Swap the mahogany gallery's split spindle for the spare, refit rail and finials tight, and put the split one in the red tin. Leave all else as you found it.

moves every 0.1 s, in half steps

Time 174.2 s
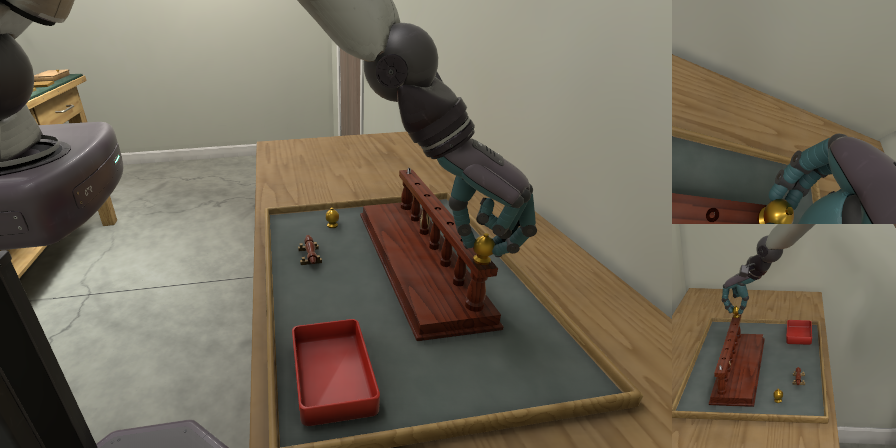C529 R547567357499600499598501481018t517532623i524563624m506565624r490542557l478541551e459453375

R500498500504412498500e486512304
R500498500504406498500
R500498500504390498500
R501496499504376498500
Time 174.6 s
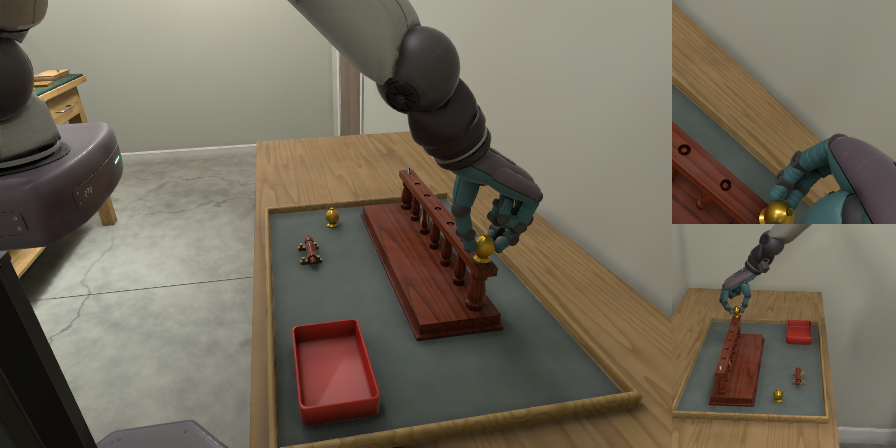C529 R546567357499600498594501535018t516531623i523563624m506565624r490542556l478541551e456456345

R500496497504364498500
R500496497504360501500
R498496496503360500500
R496496496503360500500
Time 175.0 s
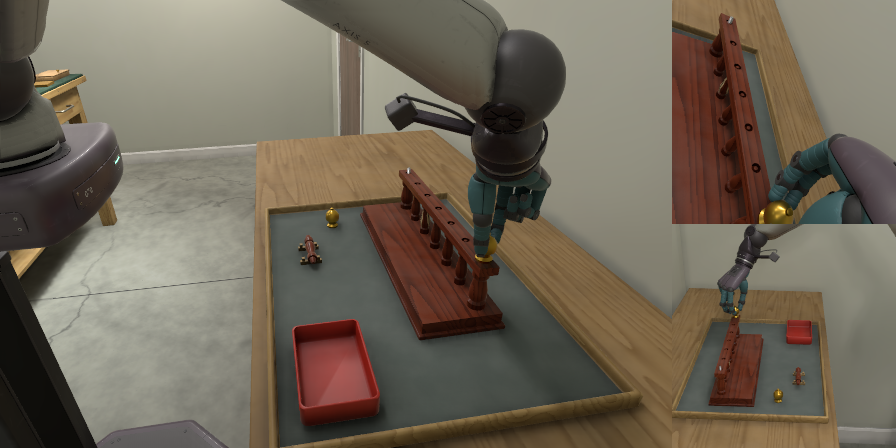C529 R547567357500600499539501592018t516531623i523563624m506565624r490542556l478541551e462473329

R496496496501360501500
R496496496503370503500
R494496497502410504500
hold
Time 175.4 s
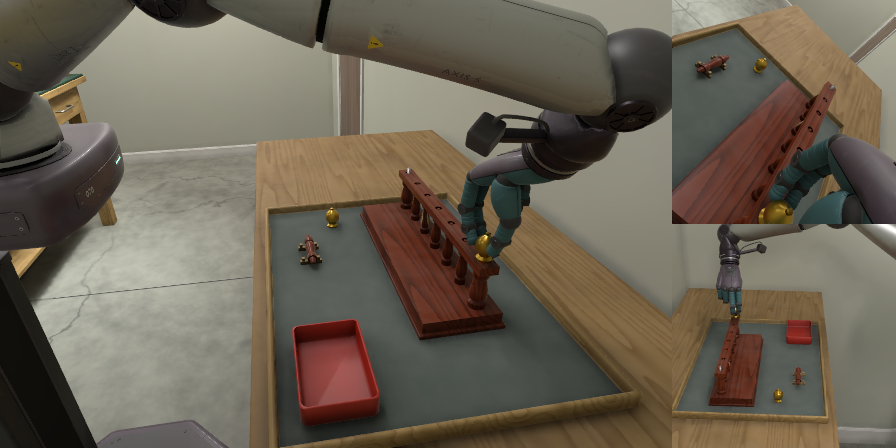C529 R548567357501600500466500594018t516531623i524563624m506565625r490542556l478541551e475493336

hold
hold
hold
Rt501520493i499492498r500501500
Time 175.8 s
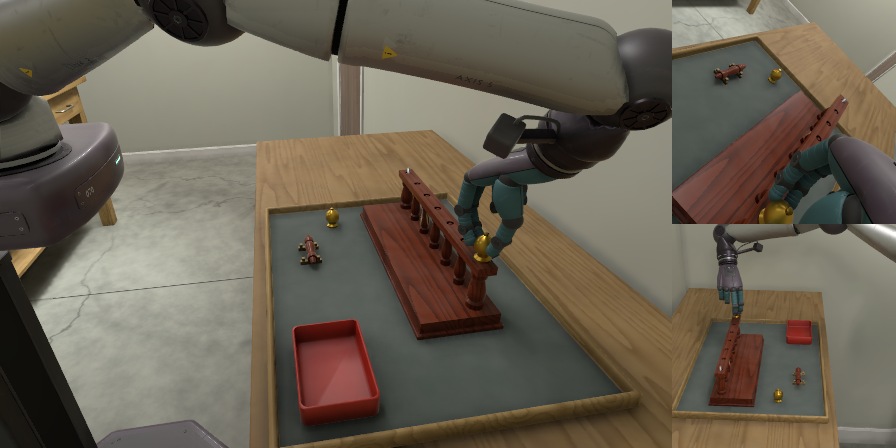C529 R547566357500600500460500592018t516531623i524563625m506565625r490543556l478541551e476495338

R497498500500498500500t500510497i499496499m500495498
R497498500500504500500t500499500i500500499m500501500r500499500
R497498500500544500500t500498500i500502500m500502500r500499500
R496498502500590500500t500496500i500504500m500504500
R496496502500624500500t500493500i500507501m500506500r500499502l500499501e421382441
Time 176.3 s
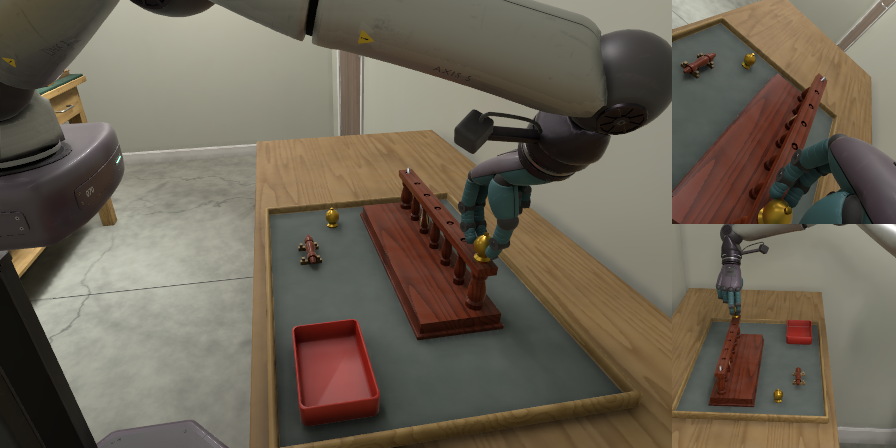C529 R547567357500600500489500599025t516528623i524567625m506569625r490542556l478541551e472489334

R496496502500636500500t499493500i500507500r500499504l500499503
R496498502500640500500i500504500
R496500502500642500500t500498500i500501500r500499506l501499506
R497500500499642499500t500499501
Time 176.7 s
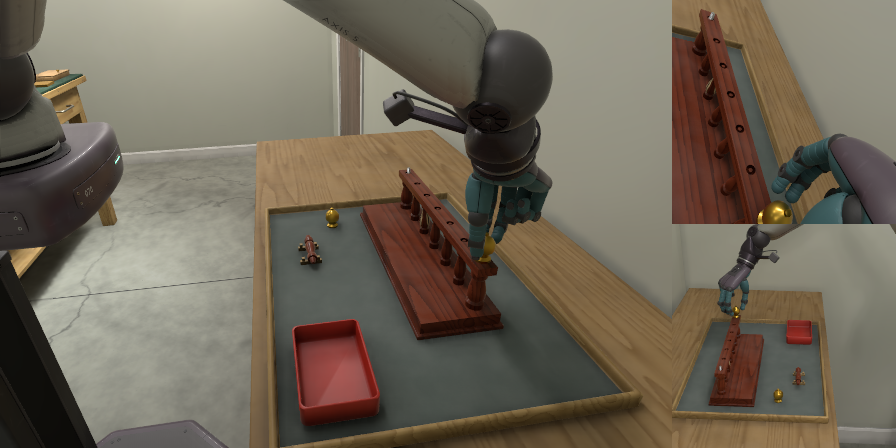C529 R547567358499600500565501576036t515522624i524572625m506573625r490540563l478540557e459469330

R497500500499640499500r500500504
R497498500499626499500r500500502l500500502
R499496501499610499500r500500502
R500496500499598499500
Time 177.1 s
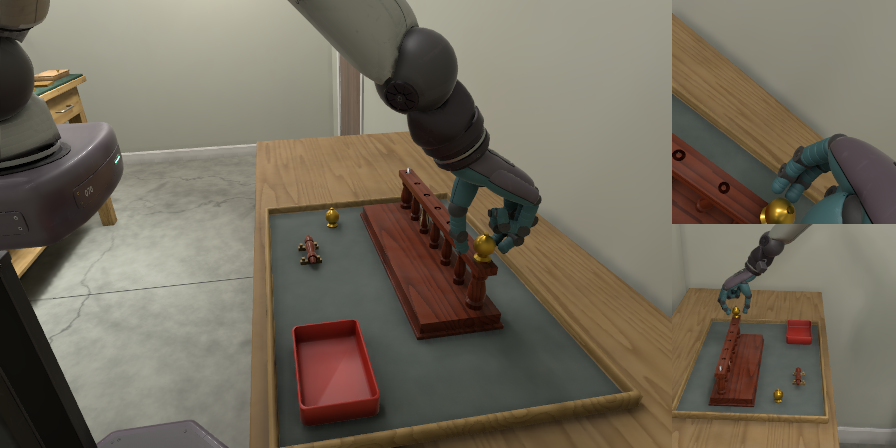C529 R547567358498600501599502514036t515521624i524572625m506573625r490540566l478539559e457454349

R501496499499590499500e514484693
R501494499497586497500e512508705
R501494499497584497500e508532706
R501494501496588499500e506560711
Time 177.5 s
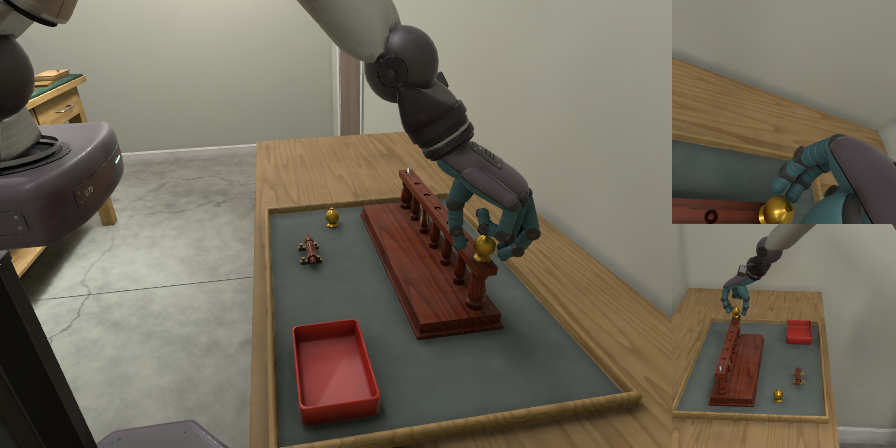C529 R547567357499600502593502463036t515521624i524572625m506573625r490540566l478540559e459454381

R503492500497596500500
R503492500497604500500
R504492501496616499500
R504492504496628499500
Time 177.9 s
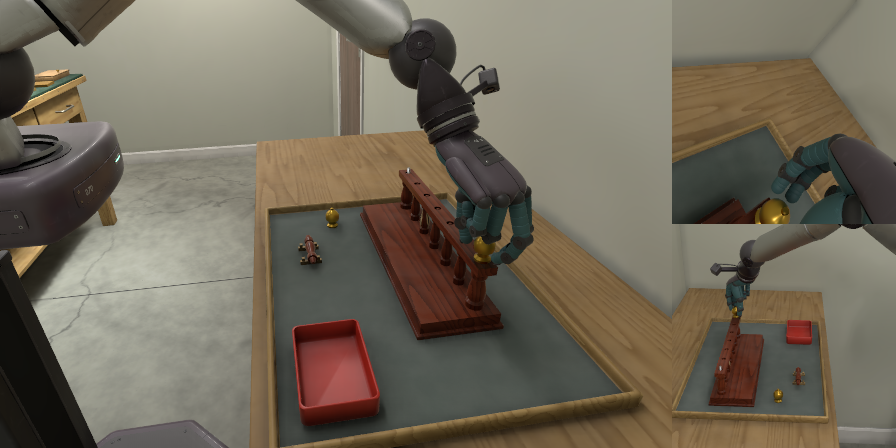C529 R547567357499600502554502416036t515521624i524572625m506573625r490540566l478540559e461471413

R503494506494636500500
R500496503496640502500t500503500i500497500m500497500
R499498499497642503500t500506499i500499500m500498500r500500499
R497500497499636501500t500502500i500498500m500497500r500501500
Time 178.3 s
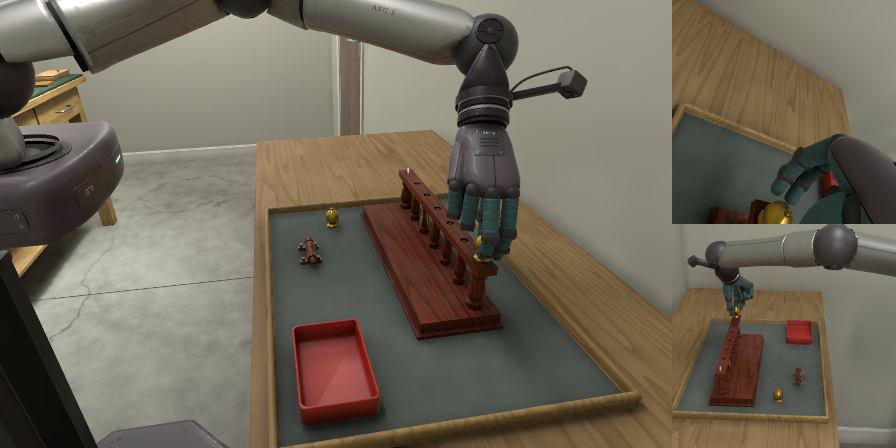C529 R548566357501600501475501403031t515525624i524570625m506571625r490540566l478540559e469493417

R496500499499600501500t500508499i500497500m500497500r500500499l501500499
R494500500499556501500t500502500i500498500r500500501l501500500
R494498503500522503500t500503500i500491500m500496500
Rt500497500i500497500m500496500
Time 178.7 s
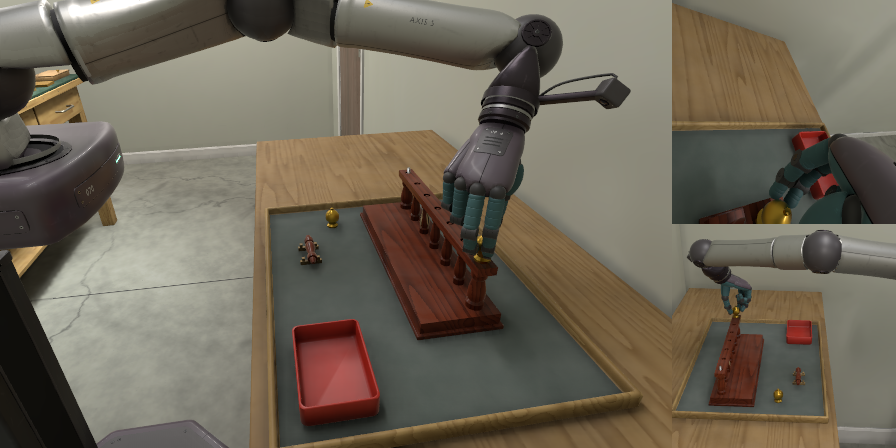C529 R547566358500600500443500418023t515528624i524565625m506566625r490540566l479539559e476500407

Ri500496500m500496500
R499500499501494501500i500501500m500496500
R499500499500458500500t500504500i499498500m500499500r500500499
R500500500501412499500t501514497i499494498m500495498r500500497l500500498e447460582
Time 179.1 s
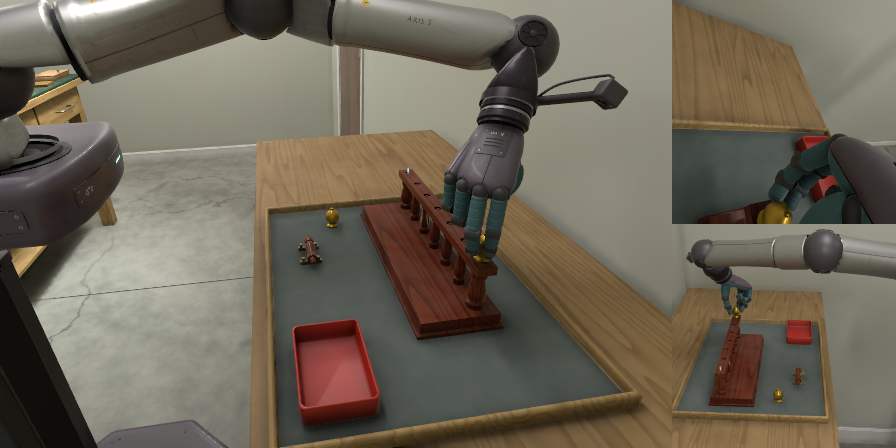C529 R548567357500600500454500411022t515528624i523564625m506564625r490540566l479540559e476499408

R499498501501378499500t502523493i498489496m500491495
R496496502499364499500t502522492i499489496m499489495r500500497l500500497
R496496499499360499500t501522493i498488497m499487495r500500497
R496496499499358499500r500500497l501500498
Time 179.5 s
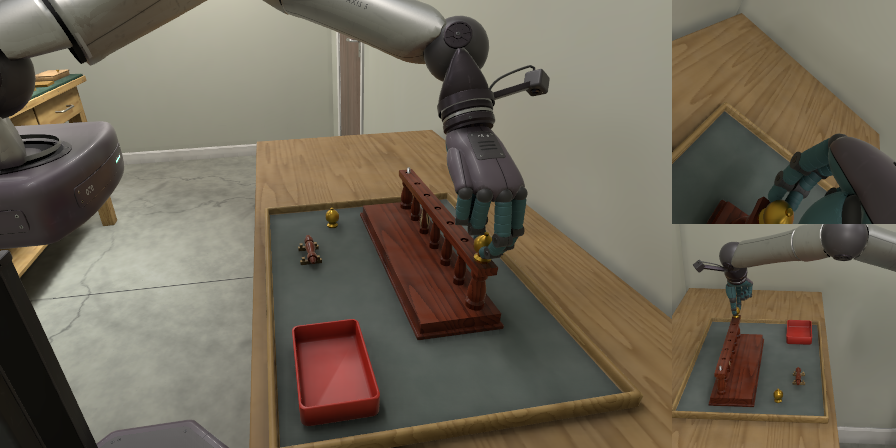C529 R548567358499600502530502404018t516530624i523562625m505563625r490540562l479540556e464486420

R494496497499366499500r500500497l501501498
R494498497499378499500t501522492i499489496m500489495r500500497l500501498
R493498499499390499500
R496498499500400497500t500522492r500501497l500500498
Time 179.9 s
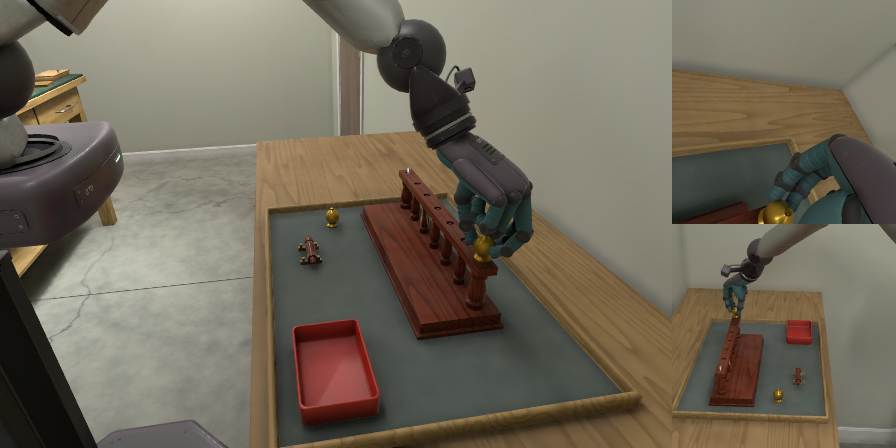C529 R547567358498600500585502447017t517531624i524562625m505563625r490540559l479541554e460462403

R496498499500408497500e492426294
R496498499500414497500t499521492l500501498
R496496499501414499500e487482297
R496496499501412499500r499501499l500501499e486504304
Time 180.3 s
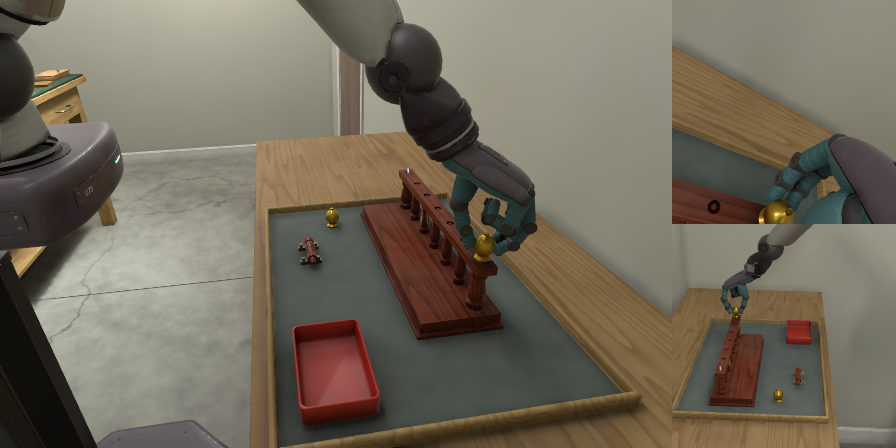C529 R547567358498600500600502495017t516531623i524562625m505564625r490541557l478541552e458452369

R497496497501408499500
R497496497503394497500e490550328
R497494497503378497500t499521492r500502499
R498494496504366498500
